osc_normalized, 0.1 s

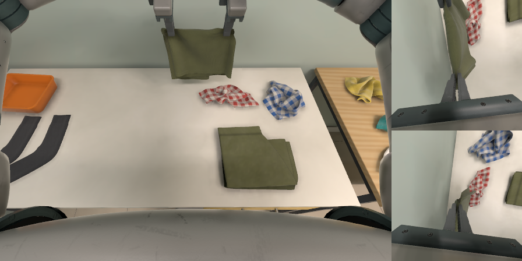R 755 -113 1146, 37 0 -93, -93 0 -37, 7. L 755 89 1146, 37 0 -93, -93 0 -37, 7. Base. Head 0 60. Camera 125 0 1518, 50 0 -87, 0 -100 0

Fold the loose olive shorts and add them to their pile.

[0.000, 0.000, 0.000, 0.000, 0.000, 0.000, 0.93, 0.000, 0.000, 0.000, 0.000, 0.000, 0.000, 0.93, 0.000, 0.000, 0.000, 0.000, 0.000]
